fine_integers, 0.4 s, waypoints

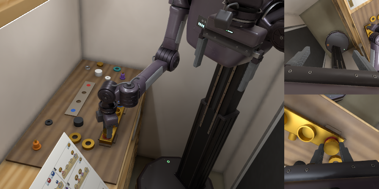R 456 -110 64, 0 0 -100, 16 99 0, 38. L 354 230 531, 0 0 -100, 19 -98 0, 110. Base. Camera 786 507 809, -49 -62 -61, -83 54 11
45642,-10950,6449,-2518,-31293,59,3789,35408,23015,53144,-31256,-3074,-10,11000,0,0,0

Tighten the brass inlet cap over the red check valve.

45551,-10939,6372,-2748,-31262,69,5287,35390,23043,53154,-31259,-3074,-7,11000,-2,3,-3
